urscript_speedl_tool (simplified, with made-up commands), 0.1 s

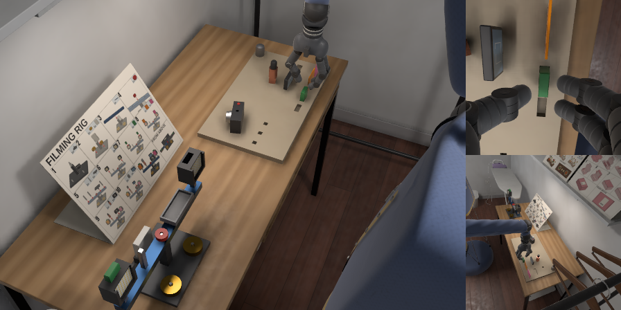R 244 1058 1322, -1 100 0, 91 1 -41, 26, tips 0 -25 176, 15 24 178, -15 24 178. Base. Camera 1156, 0 73 68, 100 0 0

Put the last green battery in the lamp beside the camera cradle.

speedl(in_tool([-0.009, 0.000, 0.043, -0.04, 0.01, 0.04]), a=5)
rq_move(211)
set_thumb([0.000, 0.000, 0.000])
set_index([0.000, 0.000, 0.000])
set_middle([0.000, 0.000, 0.000])
set_base([0.000, 0.000, 0.00])
